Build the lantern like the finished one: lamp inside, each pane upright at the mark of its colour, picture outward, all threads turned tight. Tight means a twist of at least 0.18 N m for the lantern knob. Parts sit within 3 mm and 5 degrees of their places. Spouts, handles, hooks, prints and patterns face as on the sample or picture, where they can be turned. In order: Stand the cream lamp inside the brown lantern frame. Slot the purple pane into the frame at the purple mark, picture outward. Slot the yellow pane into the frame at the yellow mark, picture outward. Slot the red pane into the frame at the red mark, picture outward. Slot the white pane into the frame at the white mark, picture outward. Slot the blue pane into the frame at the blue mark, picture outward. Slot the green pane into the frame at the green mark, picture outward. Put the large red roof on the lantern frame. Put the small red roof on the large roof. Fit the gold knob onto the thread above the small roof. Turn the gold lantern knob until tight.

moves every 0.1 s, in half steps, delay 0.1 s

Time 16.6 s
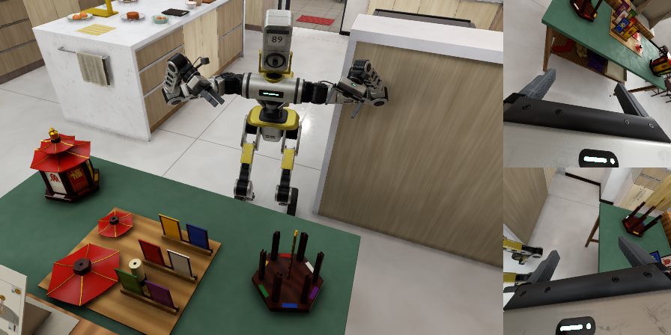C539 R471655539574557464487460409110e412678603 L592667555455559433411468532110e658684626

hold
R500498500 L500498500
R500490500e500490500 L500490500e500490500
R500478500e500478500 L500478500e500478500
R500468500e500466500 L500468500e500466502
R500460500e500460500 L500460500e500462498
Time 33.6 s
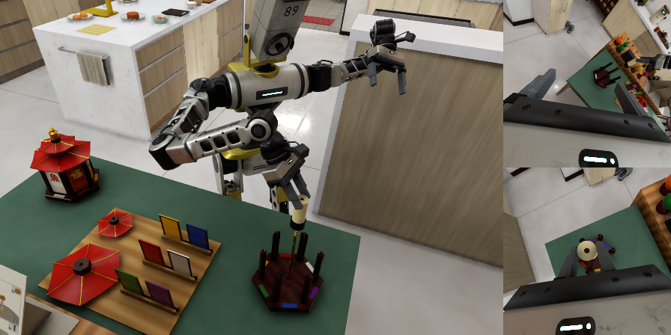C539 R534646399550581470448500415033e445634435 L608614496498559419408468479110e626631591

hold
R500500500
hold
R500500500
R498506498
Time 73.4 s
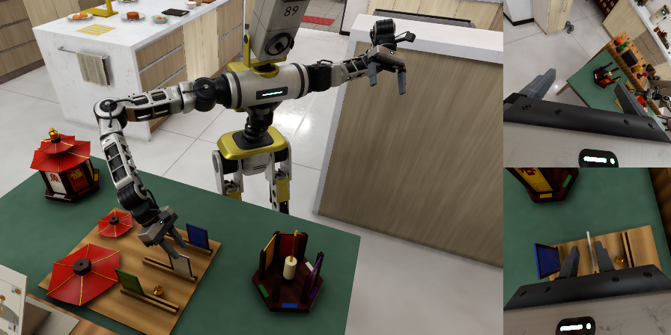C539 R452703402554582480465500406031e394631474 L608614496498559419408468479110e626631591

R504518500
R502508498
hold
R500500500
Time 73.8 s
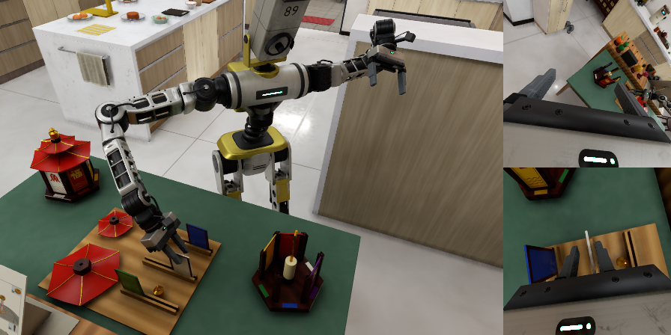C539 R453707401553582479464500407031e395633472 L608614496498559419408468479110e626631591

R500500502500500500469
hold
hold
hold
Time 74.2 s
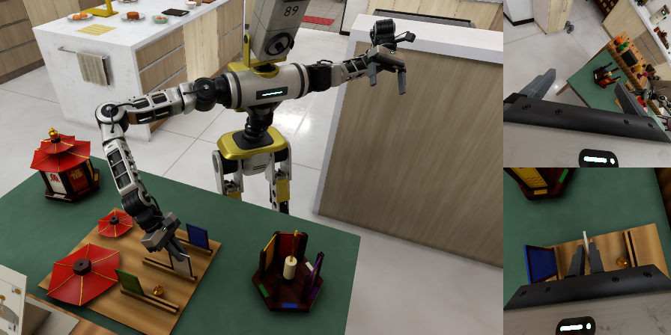C539 R453708401553582479464500407003e395633472 L608614496498559419408468479110e626631591

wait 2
R500492498
R500478498
R500458500
R500438500500504500500
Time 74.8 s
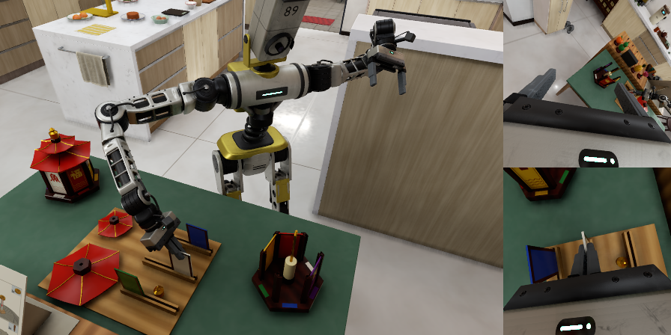C539 R453706401553582479464500407003e395633473 L608614496498559419408468479110e626631591

R506420501500510498500
R515408504500514500500
R532408512500518500500
R551416520500520500500
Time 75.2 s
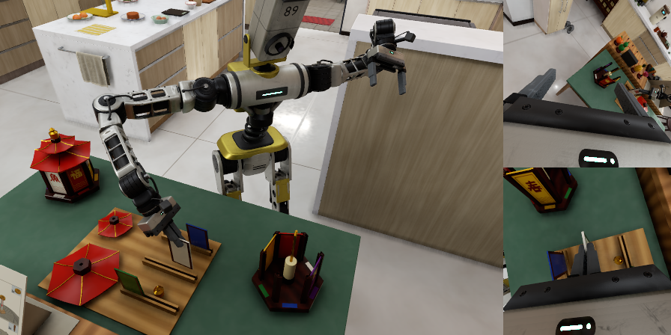C539 R454689402551582476458500409003e393628477 L608614496498559419408468479110e626631591

R570436528500520500500
R583454532500520500500
R591468533500518498500
R594476531502518498500
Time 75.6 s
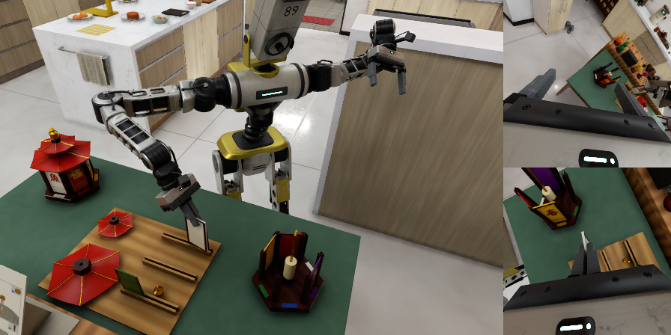C539 R468675407547582468445499416003e393627477 L608614496498559419408468479110e626631591

R598480526502518500500
R599478522500518500500e549526421
R599478516500518500500
R600476510500518500500
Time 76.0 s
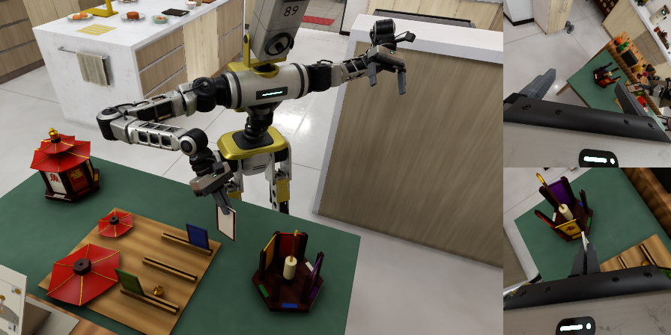C539 R489670413543582463435499424003e401634464 L608614496498559419408468479110e626631591

R601480504502518498500
R600478498500518498500
R600478492500516500500
R601478488500516500500e615494439
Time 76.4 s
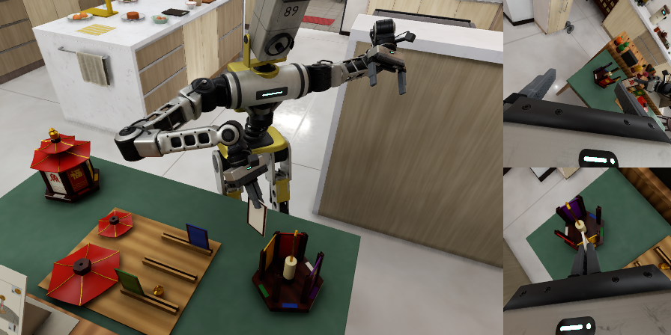C539 R514664414537582457424500434003e427638442 L608614496498559419408468479110e626631591

R601480482500516500500e617488453
R600480476500516500500e615486466 Le500498504
R598486474500516498500
R593496472500516498500
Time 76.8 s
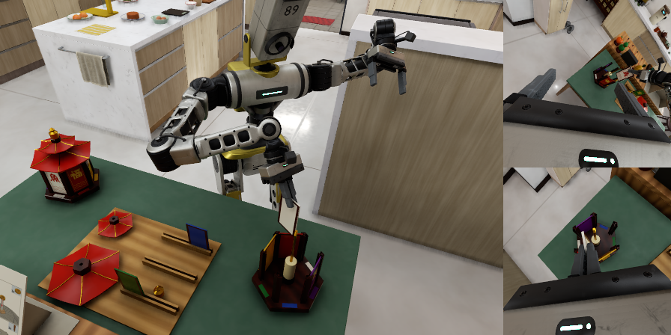C539 R533660410532583453418499443003e446636435 L608614496498559419408468479110e626630591

R576514477500512500500
R552532483500508500500
R527534491
R508528497500502498500
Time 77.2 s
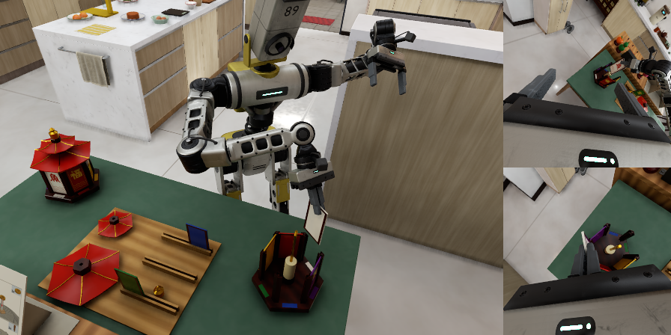C539 R549663406527583451413499451003e464635433 L608614496498559419408468479110e626631591

R500516500
hold
hold
R500506500
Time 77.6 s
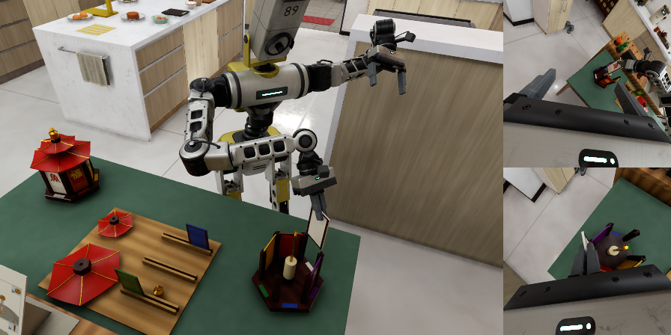C539 R550666405527582450412500452003e465637433 L608614496498559419408468479110e626631591

R500514500
R500518500498500500500
R500520500
R500520500
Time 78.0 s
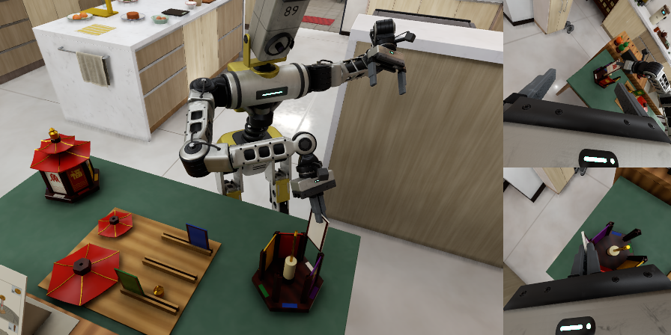C539 R550669405527582450412500452003e464639433 L608614496498559419408468479110e626631591

R500520500
R500528500
R500538500
R500552500
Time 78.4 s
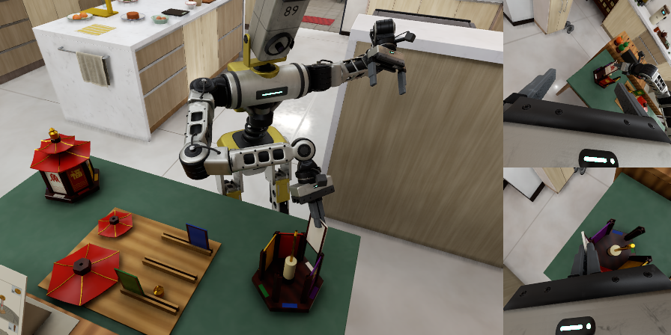C539 R550676405527582450412500452003e464642434 L608614496498559419408468479110e626631591

R498562500
R500568500
R500570500
R500564500
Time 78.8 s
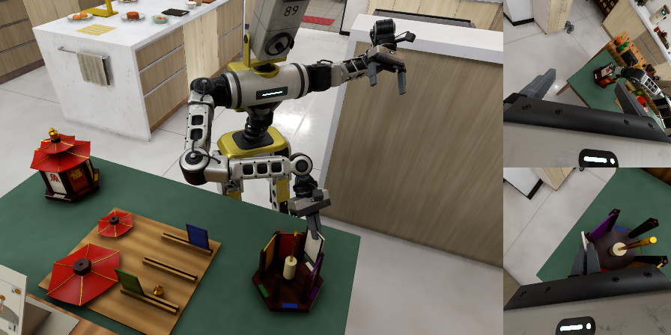C539 R550688405527582450412500452003e463647435 L608614496498559419408468479110e626631591

R500558500
R500544500
R500530500
R500520500
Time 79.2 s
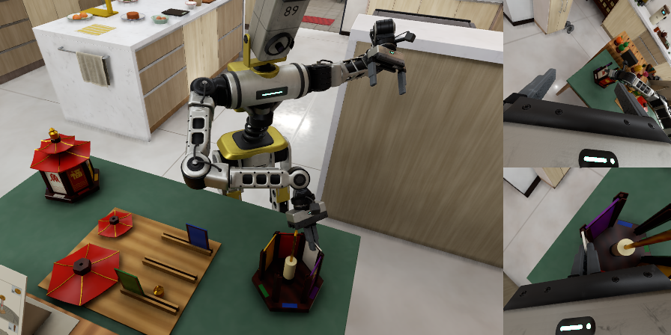C539 R550700405527582450412500452003e463654437 L608614496498559419408468479110e626631591

R500514500
R500508500
hold
hold
R500502500500500500517
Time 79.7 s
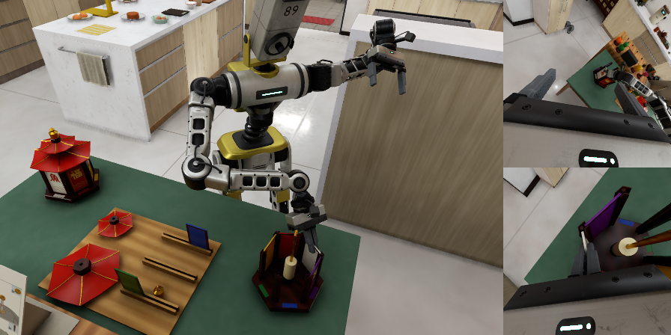C539 R550702405527582450412500452003e463655437 L608614496498559419408468479110e626631591

hold
hold
R500500500
R500494500
R498484502
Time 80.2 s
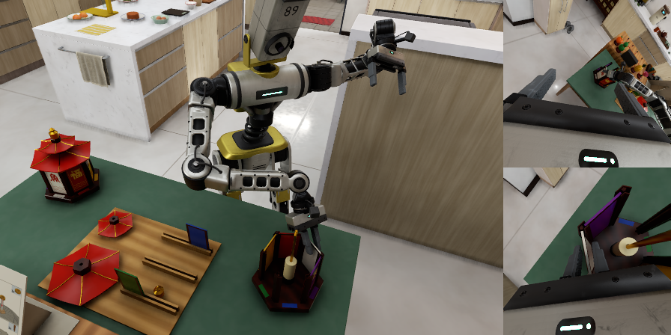C539 R550702405527582450412500452020e463655437 L608614496498559419408468479110e626631591

R497466504502498502500
R497448506504496501500
R479446513509492505503
R448458520515484510500e450462490
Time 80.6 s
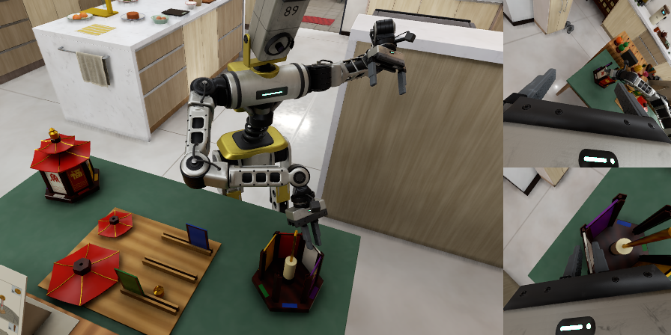C539 R549695406528583451413500451020e462652436 L608614496498559419408468479110e626631591

R421474526520476514500e427464495
R403488528522474517500e418478504
R395500529522476517500e415484512
R391506530522476517500
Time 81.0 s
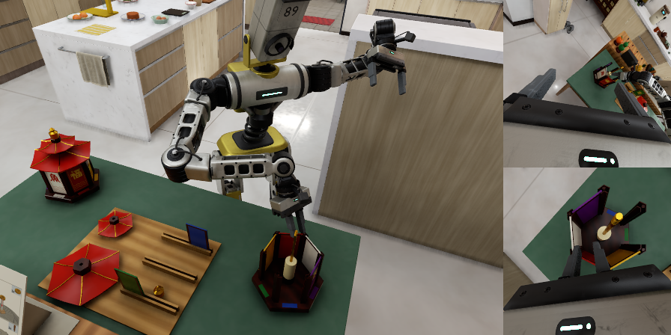C539 R534689411525591466421499438023e449645436 L608614496498559419408468479110e626631590

R389506528521476520504
R389508528519476520500
R390508526519478520500
R388508526519478522500
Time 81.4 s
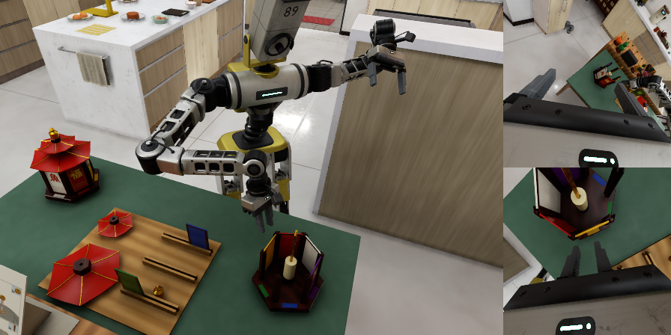C539 R511690417517597484434499425027e431642440 L608614496498559419408468479110e626631590

R388506526517476522500
R388506526515476522500
R388508526515478522504
R388510526513478523500
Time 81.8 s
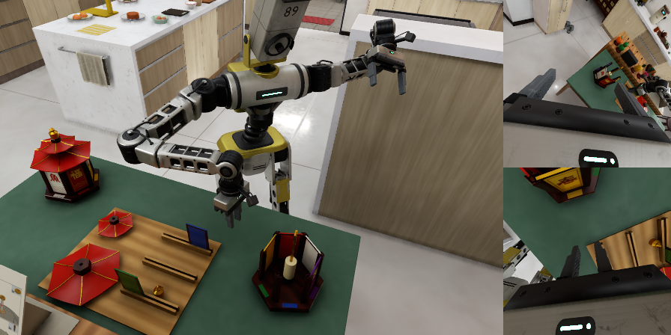C539 R487691423503600497448499415027e417639448 L608614496498559419408468479110e626631590

R398510523511478523500
R414512519508482519500
R437514512506488513500
R465518506503494508500
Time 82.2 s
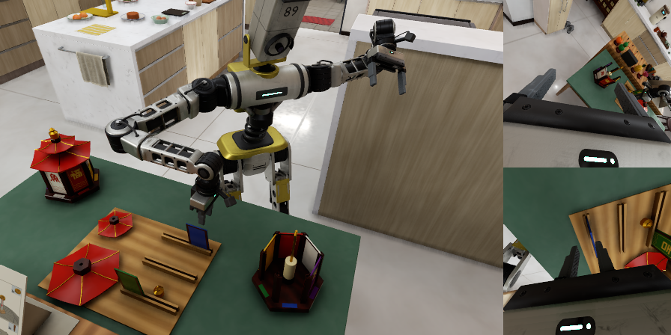C539 R465693428487599505462500408031e407636456 L608614496498559419408468479110e626631590

R486514504502498504500
R496506500
R500502498
hold
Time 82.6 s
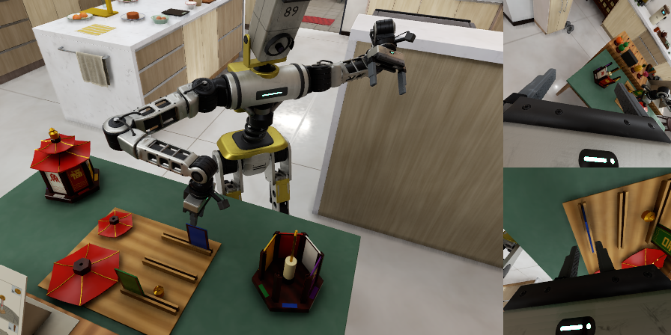C539 R460696429484598506464500407031e405636458 L608614496498559419408468479110e626631590

hold
R500506500
R500514500
R498526500
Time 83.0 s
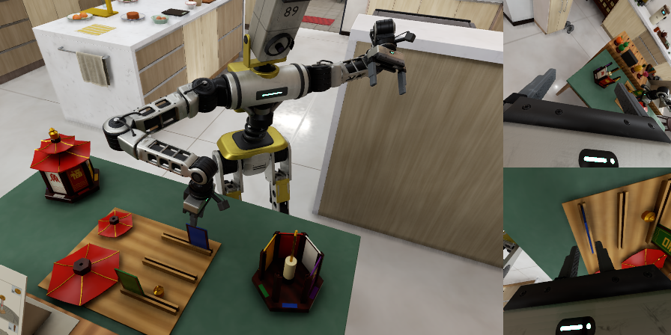C539 R460697428484598506464500407031e405636458 L608614496498559419408468479110e626631590

R498536500
R496540500
R496538500
R498530500
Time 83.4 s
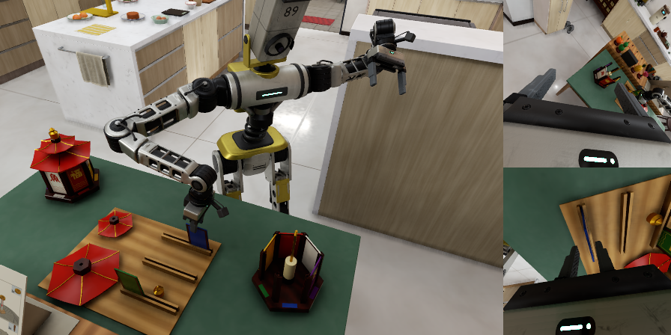C539 R459705428484598506464500407031e405638458 L608614496498559419408468479110e626631590

R500520500
hold
R498502500
R498500500500500500469
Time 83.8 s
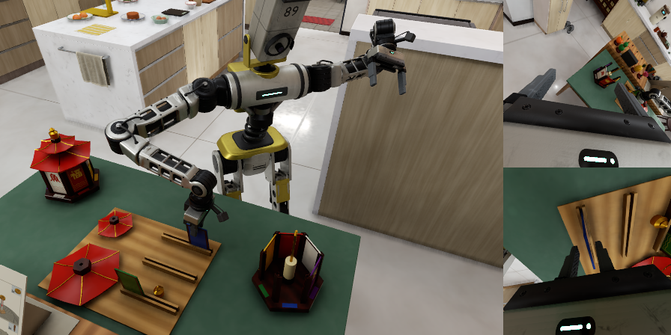C539 R459708428484598506464500407031e406640458 L608614496498559419408468479110e626631590

R500500500
hold
hold
hold
hold
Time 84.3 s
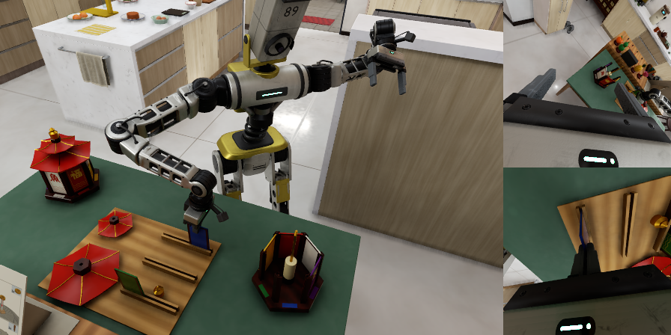C539 R459708428484598506464500407003e406640458 L608614496498559419408468479110e626631590

R500490500
R500478500
R500460500500504500500
R500448500500512500500
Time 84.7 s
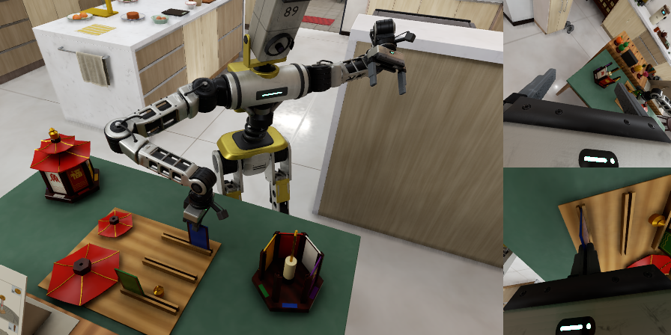C539 R459704428484598507463500407003e405638459 L608614496498559419408468479110e626631590

R502446500498522502500
R504450500500530502500
R508454499500536500500e503482494
R510458497500538500500e507484491
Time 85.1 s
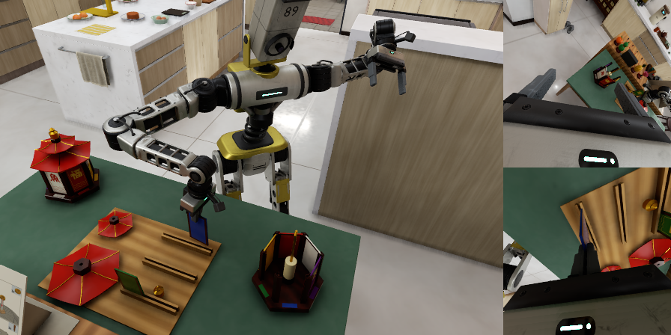C539 R460693428485598509445500417003e405635458 L608614496498559419408468479110e626631590

R513460492500538500500
R517464492500536500500
R521468489500536500500
R523470487500538500500
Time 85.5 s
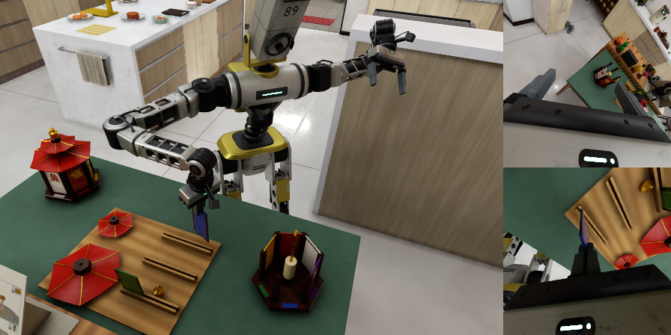C539 R463685427488598512426499433003e407634456 L608614496498559419408468479110e626631591

R524470485500538500500
R526472483500536500500
R528474482500536500500
R532478482500536500500
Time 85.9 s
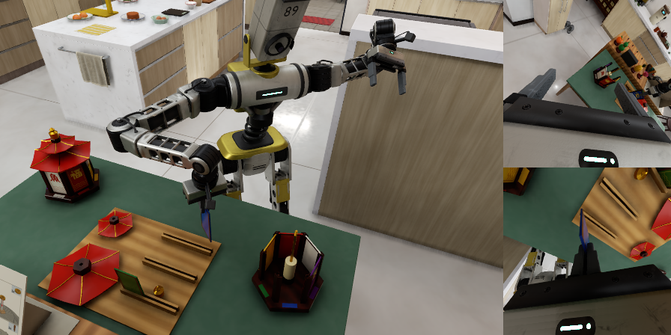C539 R468679423492598516410500456003e411634452 L608614496498559419408468479110e626631591

R534480480500536500500
R536480477500538500500
R536482477498538500500
R537484475498536500500
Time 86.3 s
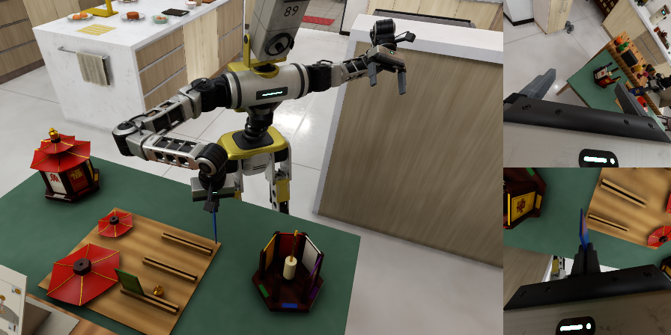C539 R476675419496598517401499483003e417633448 L608614496498559419408468479110e626631591

R539484475500536498500
R541486475500536498500
R543488473500538500500
R543488473500538500500
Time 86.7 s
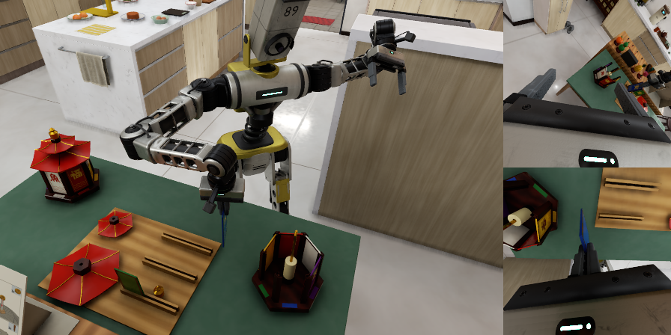C539 R484671414502598517401500510003e423633443 L608614496498559419408468479110e626631591

R543488473498536500500
R541486473498536500500
R541488473500536500500
R543488471500536500500
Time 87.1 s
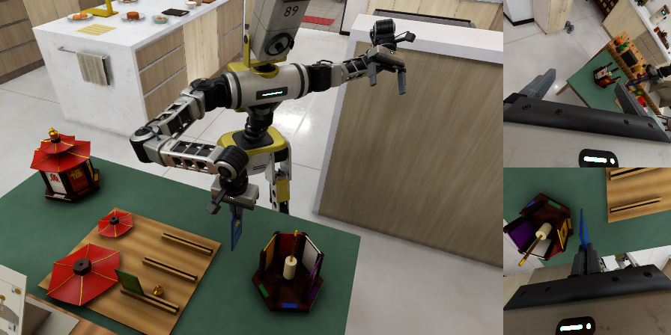C539 R494669408506599516407500537003e431632439 L608614496498559419408468479110e626631591

R543488471500538500500
R543488473498538500500
R543488473498536500500
R543488471500536500500
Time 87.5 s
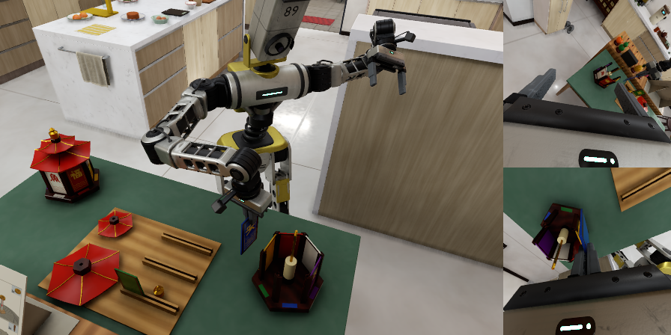C539 R503666402510599513421500562003e440630436 L608614496498559419408468479110e626631591

R543488471500536500500
R543488473500536500500
R543488473498538498500
R541488471498538498500
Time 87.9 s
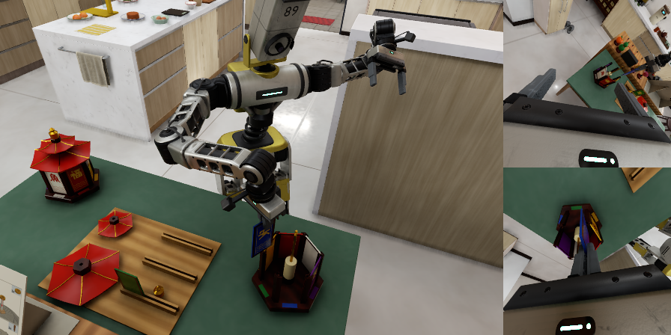C539 R512663395513599511441499581003e450628434 L608614496498559419408468479110e626631590

R541490471500536500500
R543490471500536500500
R543492471498538500500
R541496471498538500500
